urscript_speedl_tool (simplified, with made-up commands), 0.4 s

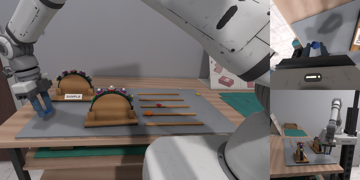R -302 299 451, 20 98 0, 11 -2 99, 33. Base. Camera 367, 2 41 91, 100 -5 0

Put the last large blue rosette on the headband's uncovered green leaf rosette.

speedl(in_tool([-0.125, 0.036, -0.064, -0.12, -0.66, -0.23]), a=5)
rq_move(182)
set_base([0.000, 0.000, 0.000])
